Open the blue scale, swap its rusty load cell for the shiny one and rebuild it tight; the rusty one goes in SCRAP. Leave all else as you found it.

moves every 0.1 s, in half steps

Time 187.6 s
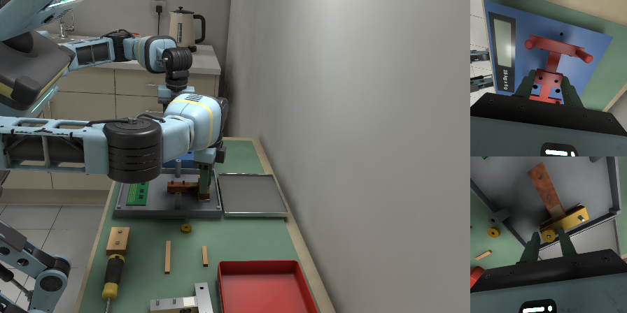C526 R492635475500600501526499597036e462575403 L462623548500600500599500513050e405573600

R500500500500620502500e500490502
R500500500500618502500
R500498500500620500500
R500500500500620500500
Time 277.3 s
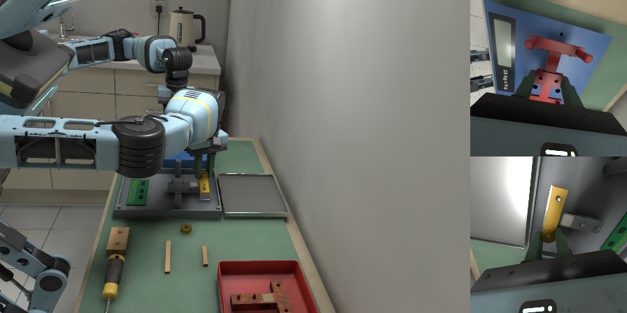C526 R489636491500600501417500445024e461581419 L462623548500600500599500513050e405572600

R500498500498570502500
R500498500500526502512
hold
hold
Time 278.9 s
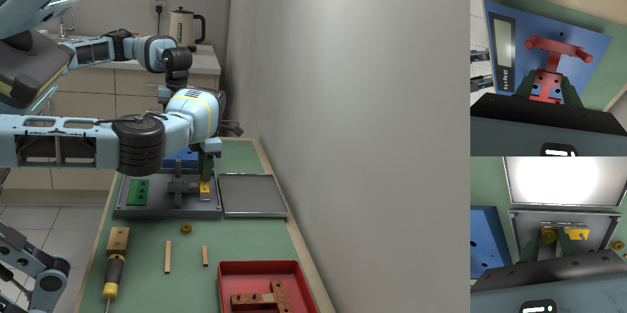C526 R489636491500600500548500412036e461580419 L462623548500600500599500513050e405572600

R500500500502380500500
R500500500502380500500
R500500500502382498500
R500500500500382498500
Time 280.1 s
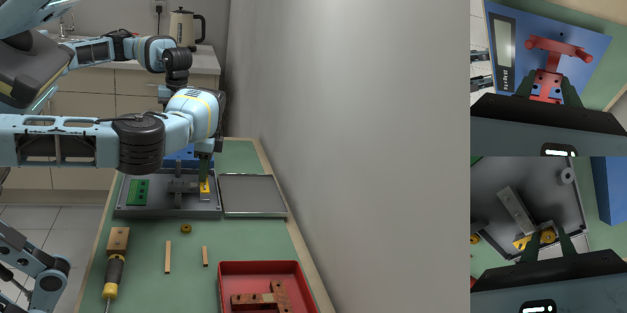C526 R490636491500600500497500600036e461579419 L462623548500600500599500513050e405572600

R500500500500380500500
R498500500500390498464
R498498500500430498500
R500498500500474500500
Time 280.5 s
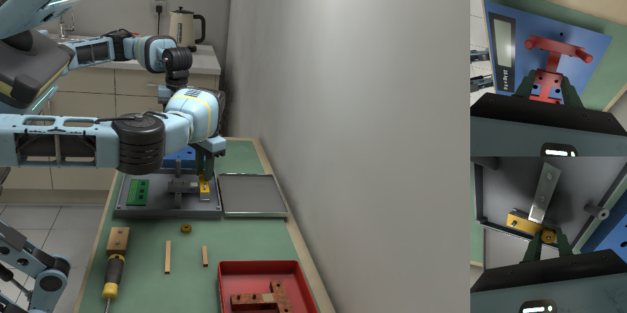C526 R489636491500600500431500572025e461579419 L462623548500600500599500513050e405572600

hold
hold
hold
R500498500500550500500
R500498500500600502500
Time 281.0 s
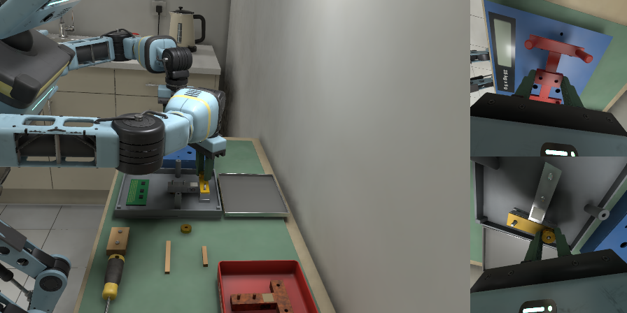C526 R489636491500600500439500580024e461579419 L462623548500600500599500513050e405572600

R500498500500618502500
R500498500500618502500
R500498500500620500500e502494504
R500498500498622500500
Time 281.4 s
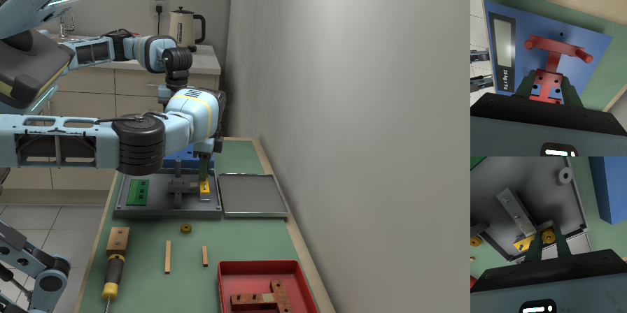C526 R489636491500600500523500597024e461579419 L462623548500600500599500513050e405572600

R500498500498620502500
R500498500500620502500
R500498500500620500500
R500498500498620500500
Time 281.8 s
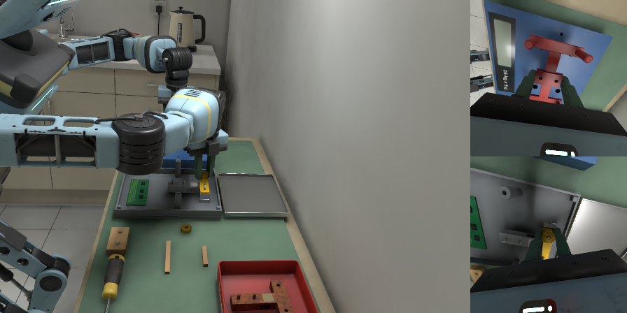C526 R489636491500600501585500553024e461579419 L462623548500600500599500513050e405572600

R500498500498620502500
R500498500500620502500
R500498500500620502500
R500498500498620502500
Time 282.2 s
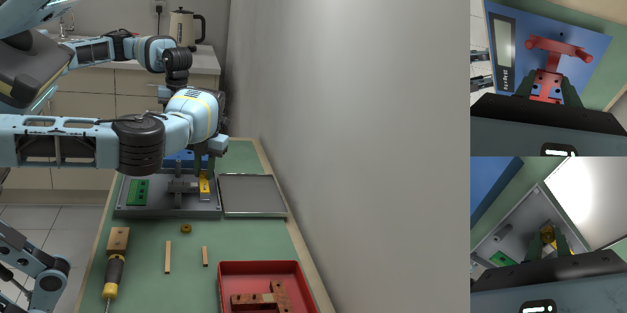C526 R489636491500600501595500468024e461580419 L462623548500600500599500513050e405572600

R500498500498620502500
R500498500500620502500
R500498500500620502500
R500498500500620502500
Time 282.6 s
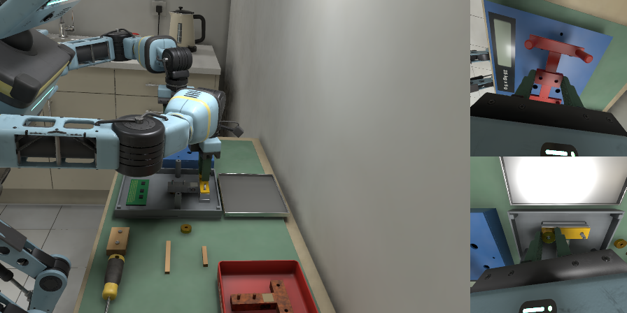C526 R489636491500600500524500403024e461580419 L462623548500600500599500513050e405572600

R500498500500620500500
R500498500500622500500
R500498500500622502500
R500500500500474500500
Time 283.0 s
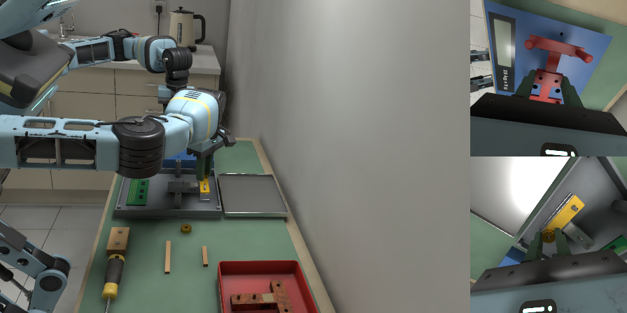C526 R489636491500600500440500420025e461581419 L462623548500600500599500513050e405572600

hold
hold
hold
hold
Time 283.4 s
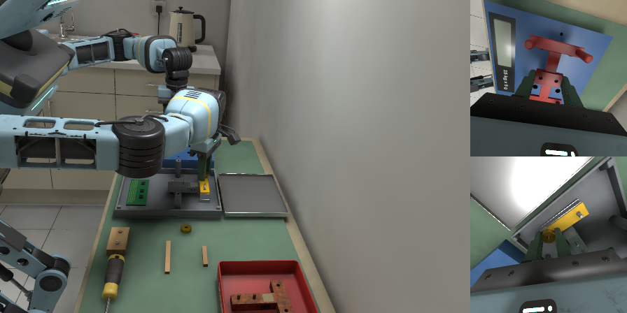C526 R490636491500600500469500405024e461581419 L462623548500600500599500513050e405572600

R498500500500548498500
R498500500500596498500
R498500500500618500500
R500500500500612502500
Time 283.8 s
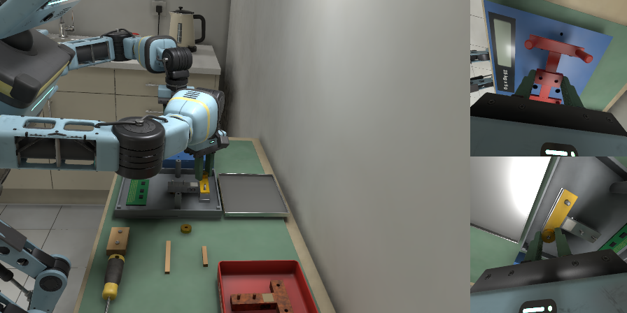C526 R489636491501600500424501435026e461581419 L462623548500600500599500513050e405572600

R500500500500572502500
R500500500500528500500
hold
R500500500500502500500
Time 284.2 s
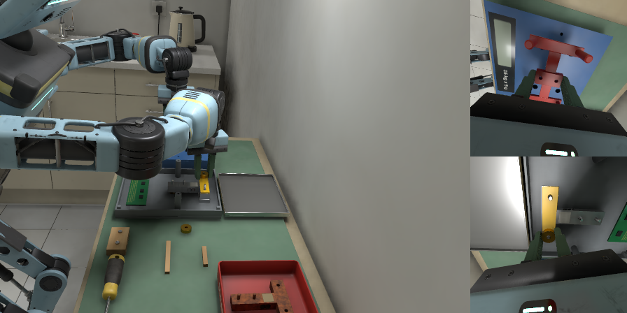C526 R489636491500600500408500461024e460582419 L462623548500600500599500513050e405572600

R500500500500502500512
hold
hold
hold
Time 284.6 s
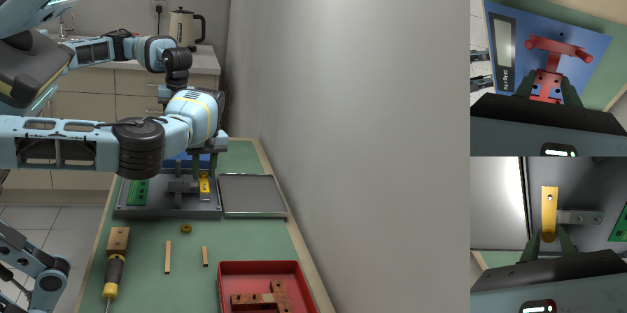C526 R489636491500600500407500462036e460582419 L462623548500600500599500513050e405572600

R500496500
R500476500
R498452496500496500500
R497448480500472500500
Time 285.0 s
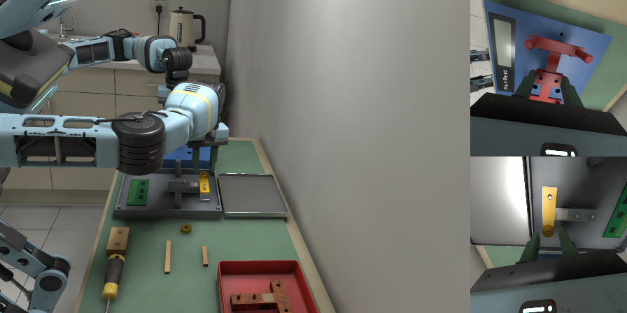C526 R489629491500600500409500459036e461579419 L462623548500600500599500513050e405572600

R494460460500446500500
R493478442500420500500
R491492432500400500500
R491500430500392500500
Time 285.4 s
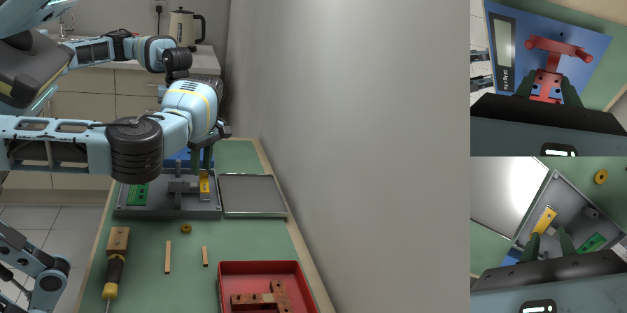C526 R488625480500600500442500419036e462577407 L462623548500600500599500513050e405572600

R489500427500390500500
R489500427498390500500
R489500425498390500500
R489502425500392500500
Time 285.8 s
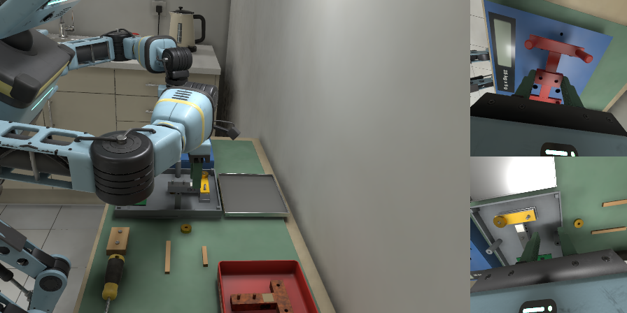C526 R486625464501600500520500402036e461577391 L462623548500600500599500513050e405572600

R491500428500392500500e483496425
R491500428500390500500e481494431
R491504432498394500500
R493516444498414500500
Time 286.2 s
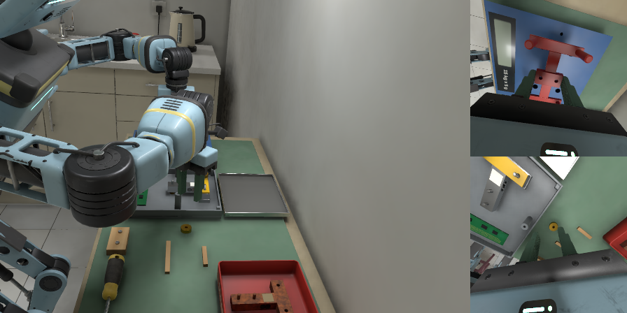C526 R484626447501600500588499453036e457577376 L462623547500600500599500513050e405572600

R494528460500438500500
R497540478500466500500
R500544492
R500532498
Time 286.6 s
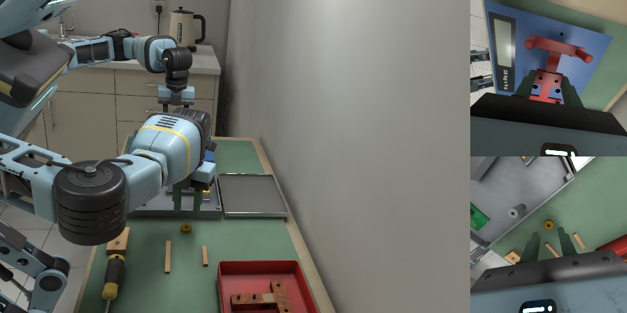C526 R483633443501600500596499473036e455581370 L462623548500600500599500513050e405572600

R500512500500500500500
hold
hold
R502520500
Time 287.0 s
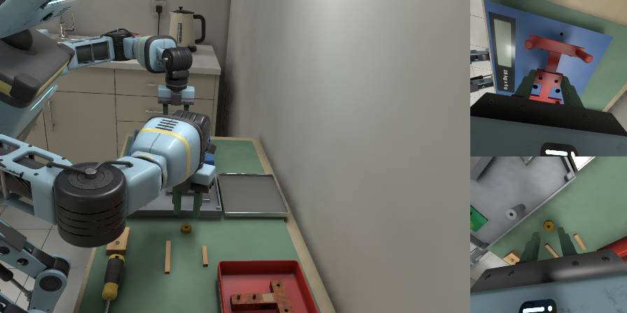C526 R483635443501600500596499473036e455582370 L462623548500600500599500513050e405572600

R502540500
R500542500
R500532500
R500528500
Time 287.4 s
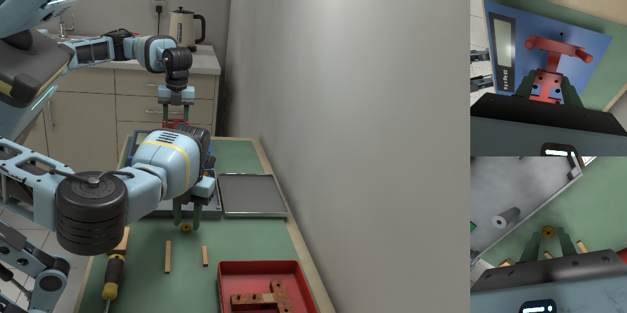C526 R483643443501600500596499473036e454586370 L462623548500600500599500513050e405572600

R500526500
R500516500
hold
R500500500
R500500500500500500464
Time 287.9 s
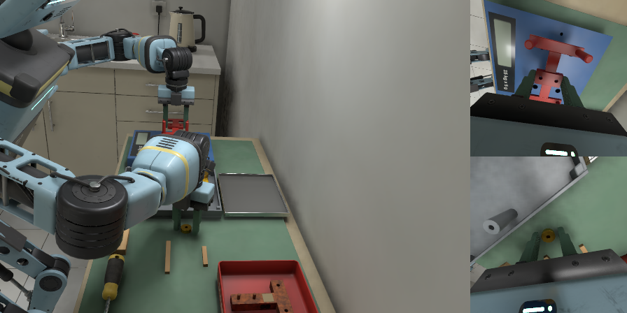C526 R483646443501600500596499473036e454588371 L462623548500600500599500513050e405572600

hold
hold
hold
hold
hold
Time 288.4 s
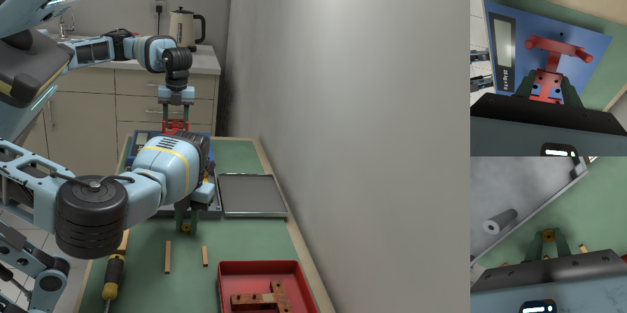C526 R483646443501600500596499473025e454588371 L462623548500600500599500513050e405572600

R500480500
R500458500
R500434500e504462498
R498424502500498500500
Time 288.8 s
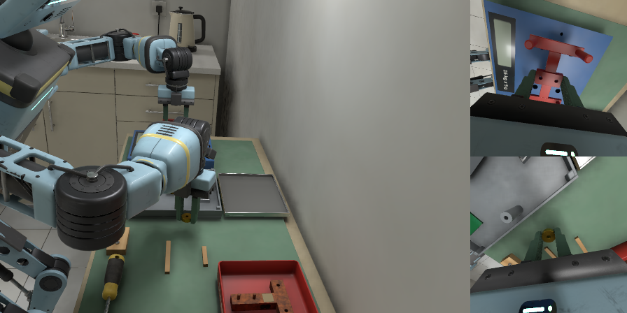C526 R483636443501600500596499473025e455583370 L462623548500600500599500513050e405572600

R501428512500484500500
R505444522500466502500
R509464530498434502500
R510480535500406500500
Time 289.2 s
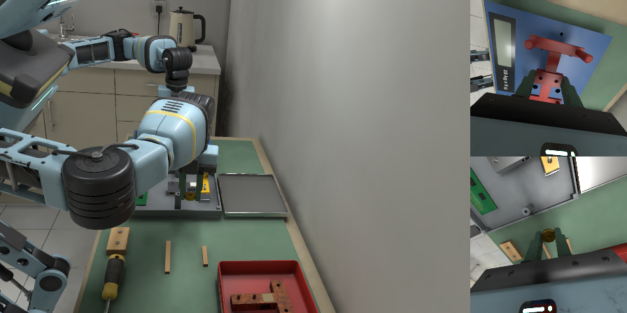C526 R485625448500600500600500509025e457577375 L462623548500600500599500513050e405572600

R510492541500392500500
R512498545500388498500
R512498547500388498500e512492543
R512498549500388500500e512492549
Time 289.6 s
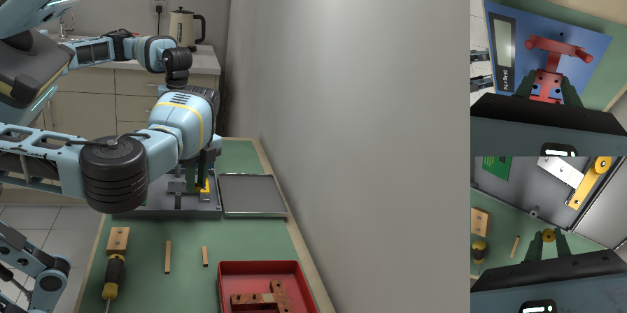C526 R487625457500600500561500579025e460576384 L462623548500600500599500513050e405572600

R512498547500390500500e510494546
R512500547502388500500
R512500547502388500500
R512498547500388498500
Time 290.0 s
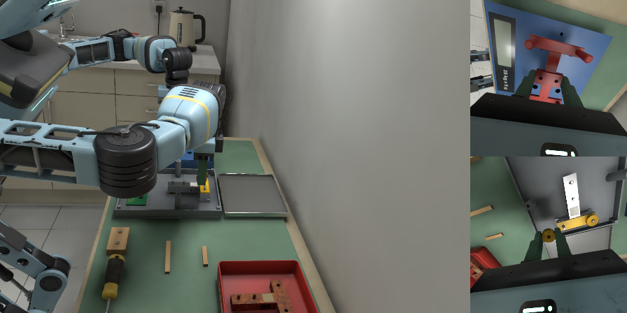C526 R490625468500600500483500599025e462576394 L462623548500600500599500513050e405572600

R512502545500388498500
R510508539500394500500
R507520526500434500500
R503528514
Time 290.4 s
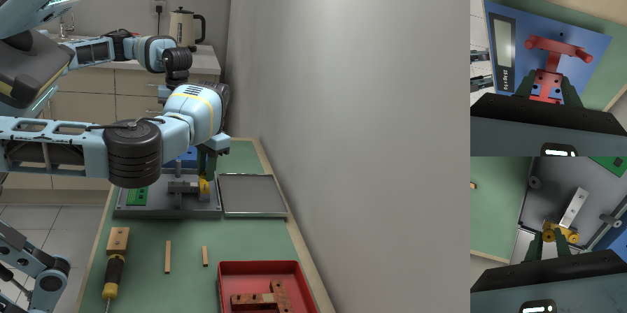C526 R491627475500600500430500572025e462577403 L462623548500600500599500513050e405572600

R502522504
R500508500500500500500
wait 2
R500500500
R500504500
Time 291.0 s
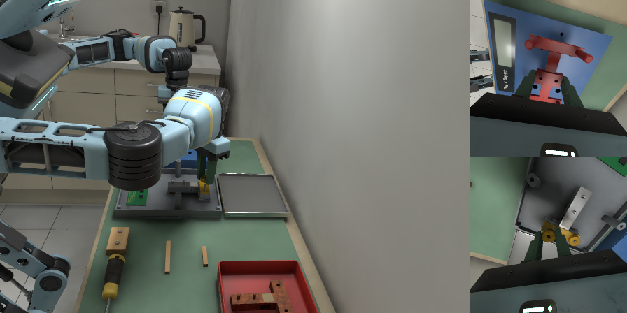C526 R491629475500600500430500571025e462578404 L462623548500600500599500513050e405572600

R500508502
R500510502
R500508500
R500510500
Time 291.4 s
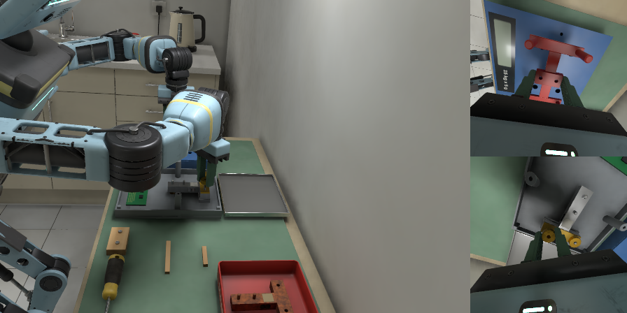C526 R491631475500600500430500571025e462579404 L462623548500600500599500513050e405572600

R500510500
R500510500
R500510500
R500510500
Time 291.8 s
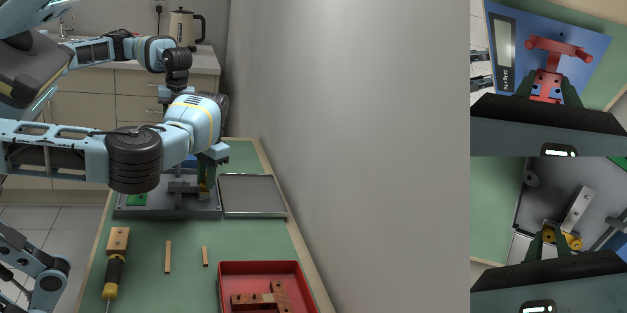C526 R491634475500600500430500571025e462580404 L462623548500600500599500513050e405572600

R500510500
R500510500
R500500500
hold
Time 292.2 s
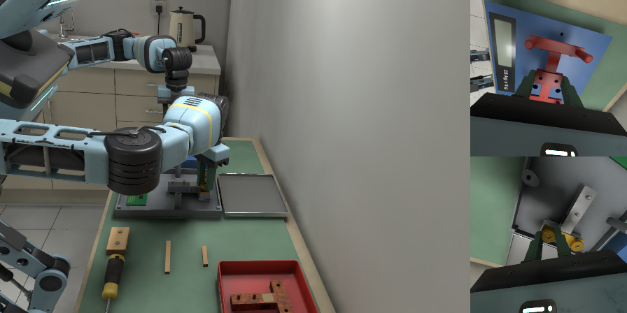C526 R491634475500600500430500571025e462581404 L462623548500600500599500513050e405572600

hold
hold
hold
hold
R500500500500546500500
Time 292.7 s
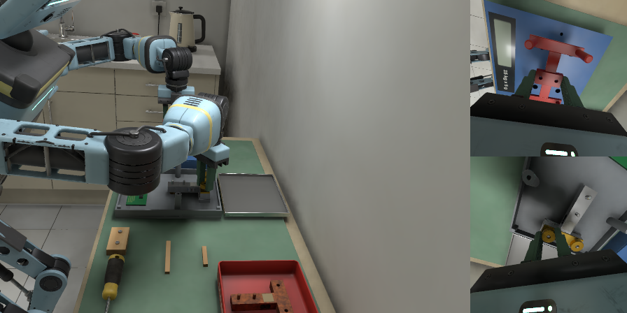C526 R491634475500600500430500571025e462581404 L462623548500600500599500513050e405572600

R500502500502594500500
R500502500500614500500
R500502500500618500500
R500502500500618500500
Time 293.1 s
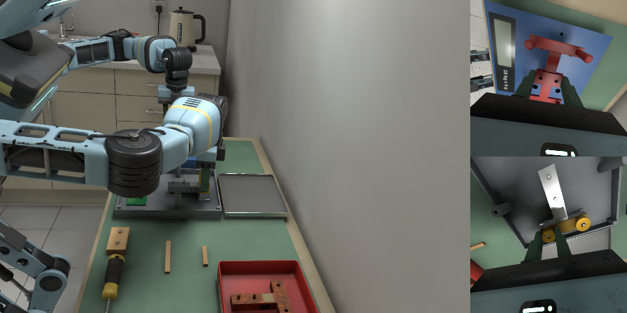C526 R491634475500600500511500599025e462581403 L462623548500600500599500513050e405572600

R500502500500618502500
R500502500500620500500
R500502500500622500500
R500502500500620502500
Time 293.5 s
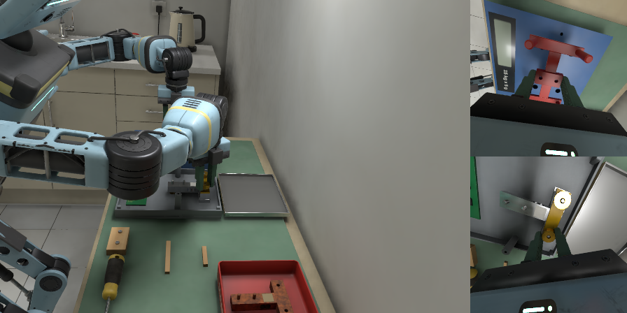C526 R491634475500600500584500554025e462583404 L462623548500600500599500513050e405572600

R500502500500620502500
R500502500500620502500
R500502500500620502500
R500502500500620502500
